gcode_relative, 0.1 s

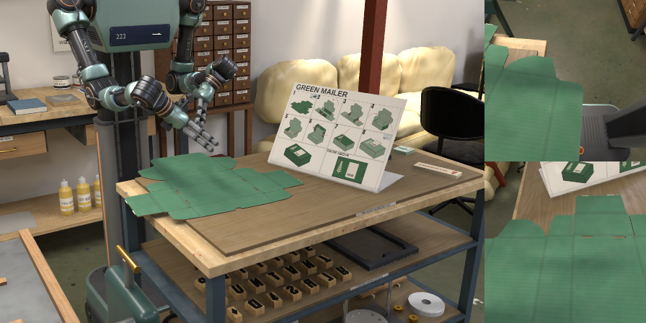R 545 -18 163, 1 71 -70, 100 -5 -4, 126, tips 0 -102 126, 12 101 129, -12 101 129. L 310 57 163, -7 -71 -71, -100 5 4, 126, tips 0 102 126, 12 -102 129, -12 -102 129. Base. Camera 1881 -805 636, -77 55 -33, 58 82 0

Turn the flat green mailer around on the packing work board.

T1 G91 G1 X-0.5 Y-0.1 Z-8.8
T2 G91 G1 X-0.7 Y0.0 Z-8.8
